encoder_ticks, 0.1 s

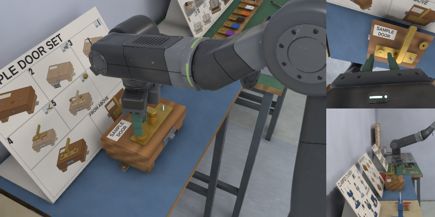R joints -33 27 81 0 72 151, 498 203 122, 0 0 -100, 87 -48 0, 38. Torso joints 378. Base. Camera -51 343 688, 69 -25 -68, -34 -94 0
1678,2353,2971,2051,2866,3771,38,378,0,0,2048

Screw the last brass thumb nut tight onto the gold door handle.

1688,2347,2933,2051,2913,3562,38,378,0,0,2048
